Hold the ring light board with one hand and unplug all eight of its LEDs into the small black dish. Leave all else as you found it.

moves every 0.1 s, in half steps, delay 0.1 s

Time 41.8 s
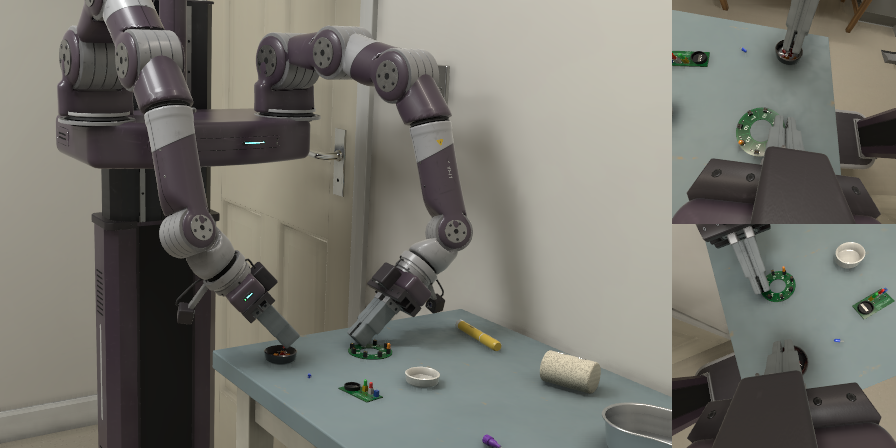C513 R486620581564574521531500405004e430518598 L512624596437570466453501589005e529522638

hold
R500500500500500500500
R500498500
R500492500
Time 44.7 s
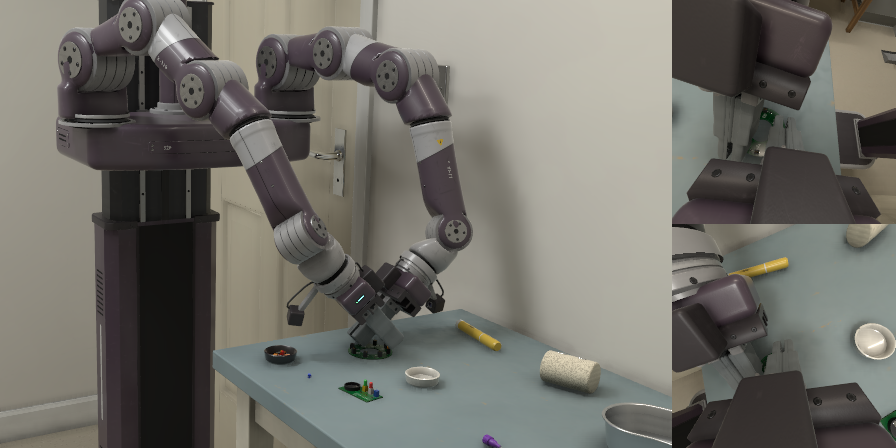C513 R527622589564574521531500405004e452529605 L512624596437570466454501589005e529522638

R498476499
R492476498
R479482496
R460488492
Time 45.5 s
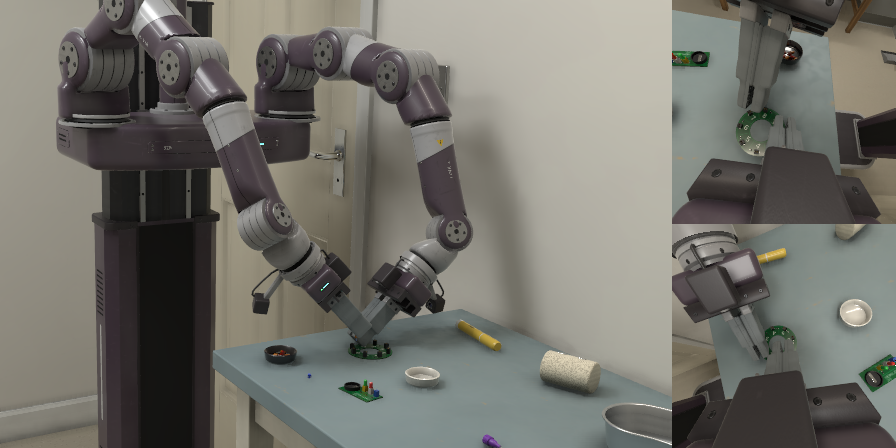C513 R514617586565574520531500405004e445520603 L512624596437570466453501589005e529522638

R391500476
R401502478
R422506483
R449506488
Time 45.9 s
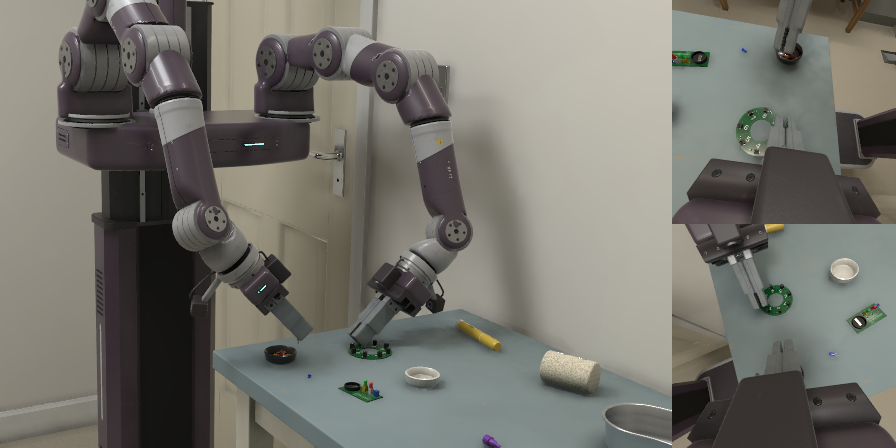C513 R490617580565573521531500405004e432516599 L512624596437570466453501589005e529522638

R477504495
hold
hold
hold
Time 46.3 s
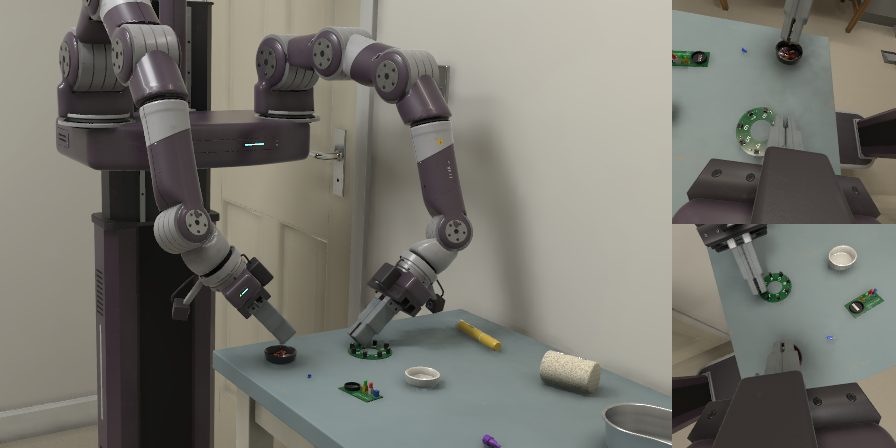C513 R485618579564574521531500405004e429516597 L512624596437570466453501589005e529522638

hold
R504508509
R506514518
R506512513 L498502503
R501504505498500499510 L496498502
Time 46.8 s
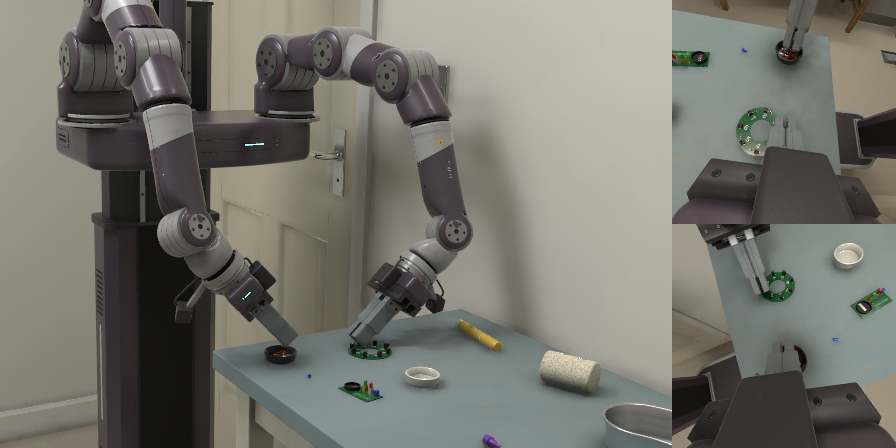C513 R486620580564574521531500405004e429517598 L512624596437570466453501589005e529522638

R499500502498500499507 L496496502
hold
hold
L499498502500500500510
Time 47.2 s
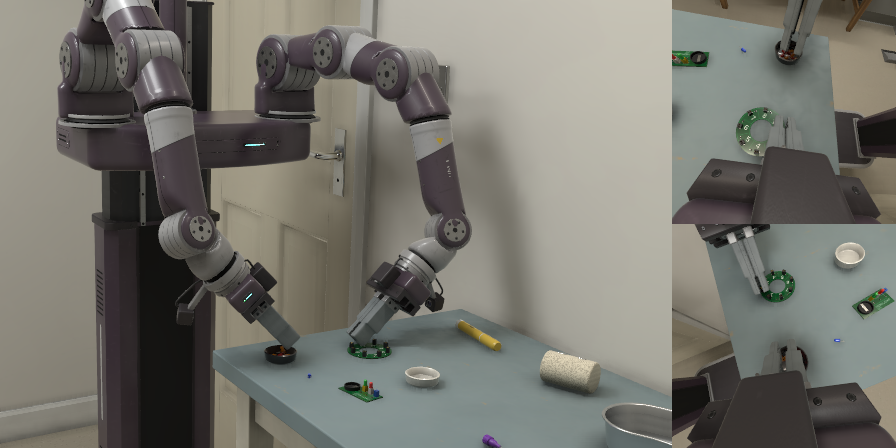C513 R486620581564574521531499405011e429518598 L511624596438571467453501588005e529521638

R499490502 L499498502500500500507
R497480501500500500529 L499496502
R488462504 L499478502
R477450507 L501458503498500499528
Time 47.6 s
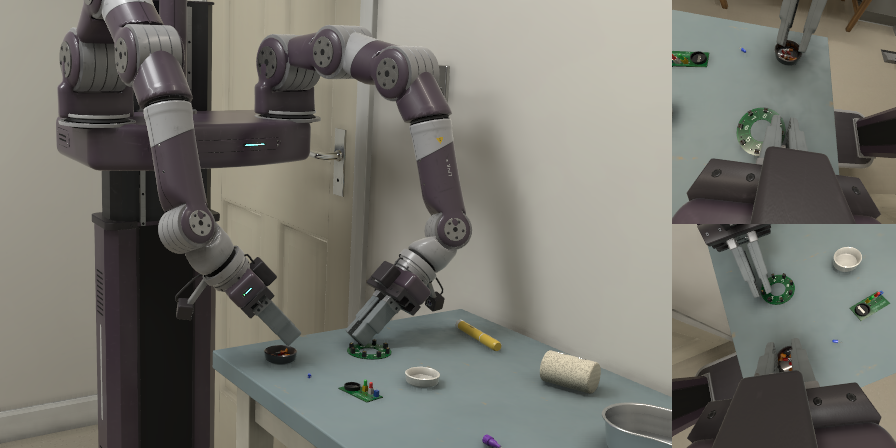C513 R486617581564574521531500405037e429516598 L511623596438571467453500589012e529521638

R465446512 L502446508
R457448516 L505442519
R461460514 L508444529
R470476510 L512448535
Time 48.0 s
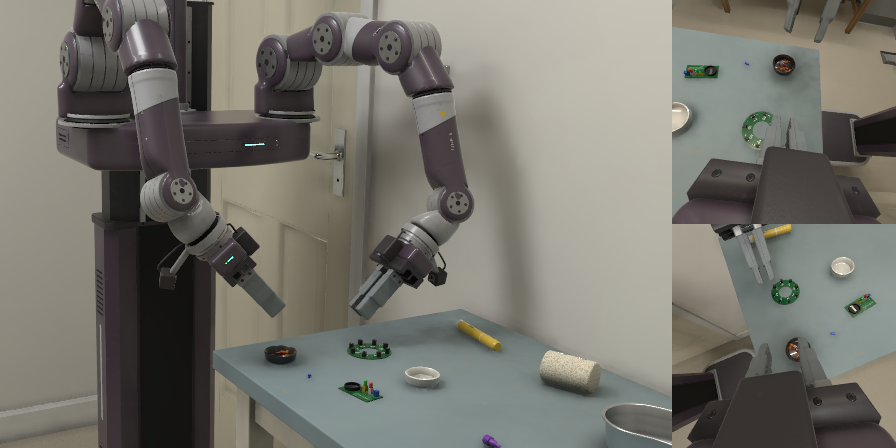C513 R478606583564574520530499405040e424505601 L513612599439571466453502588012e529510640

R485488505 L511462532
L509476524
L503488514502500501500
hold
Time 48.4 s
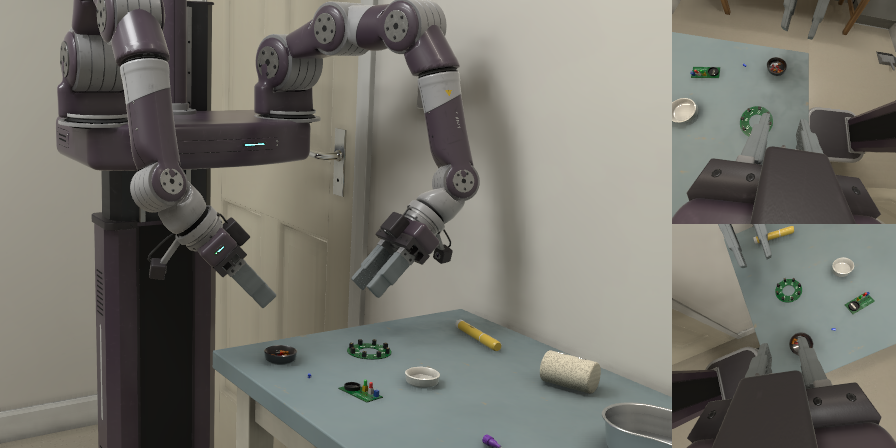C513 R476604584564574520531499405040e422501602 L515605605438571466453501588040e531502644

hold
hold
hold
hold
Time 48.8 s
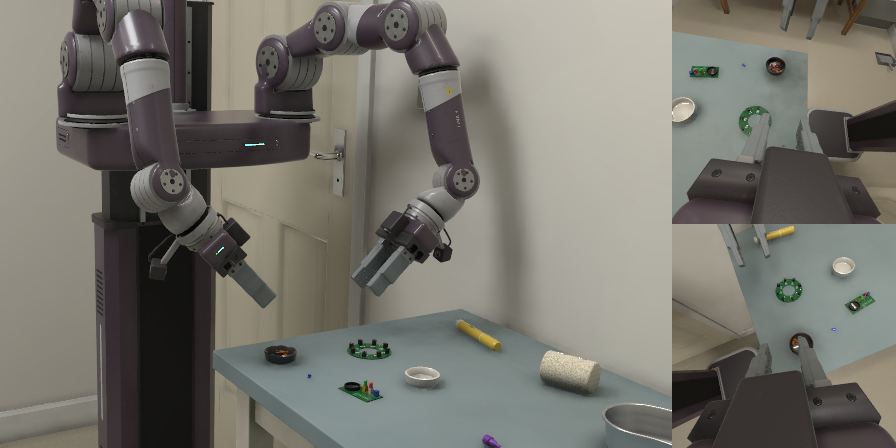C513 R476604584564574521531500405040e422501602 L515605605438571467453501588040e532501644

hold
hold
hold
hold
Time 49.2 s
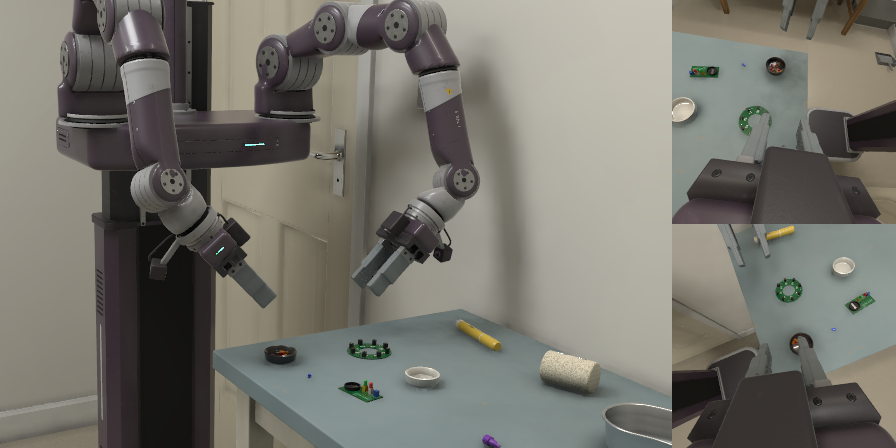C513 R476604584564574521531500405040e422502602 L515605605438571467453501588040e532501644

done
